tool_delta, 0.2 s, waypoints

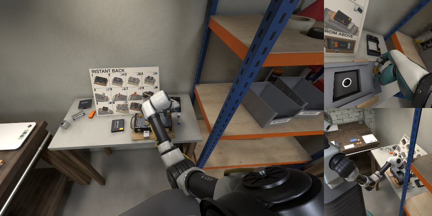R 38 597 531, -1 100 0, 53 0 85, 26, tips 14 26 124, 24 68 126, 6 67 125, -10 40 61, -22 40 55. Base. Head -26 46. Camera 1537, 0 72 70, 100 0 0

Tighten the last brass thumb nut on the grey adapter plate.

R500500501500499443499t500500500i500500500m500500500r500500502l501499504 B500500500
